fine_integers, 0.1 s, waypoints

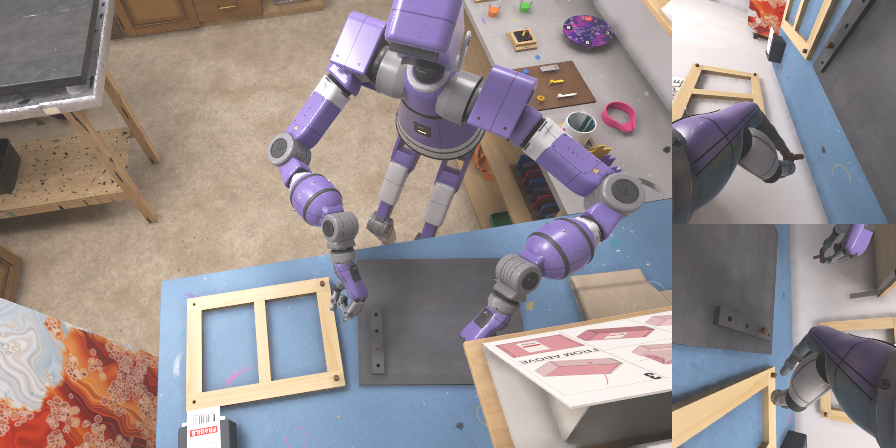R 600 55 112, 66 -14 -74, 20 98 0, 13, tips 15 27 124, 15 66 126, 6 43 74, -10 41 65. L 555 403 166, 42 51 -75, -77 64 1, 1, tips 15 -34 124, 16 -57 125, 6 -45 64, -10 -42 56. Base. Camera 914 286 1230, -41 -29 -87, -52 86 -4
59999,5527,11190,2427,23919,-988,1262,1493,2729,12426,1538,6643,12570,605,4338,7391,-1044,4079,6547,55519,40299,16556,-10384,22223,4037,137,1518,-3445,12406,1591,-5710,12532,645,-4454,6373,-999,-4208,5614,0,0,0

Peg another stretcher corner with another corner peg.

60756,15049,8803,677,24085,-223,1186,1497,2567,12426,1480,6704,12567,586,4286,7331,-1045,4087,6483,55510,40272,16569,-10384,22225,4047,0,1734,-5022,11824,1893,-4083,11871,639,-4405,6367,-994,-4078,5754,-28,-1,2
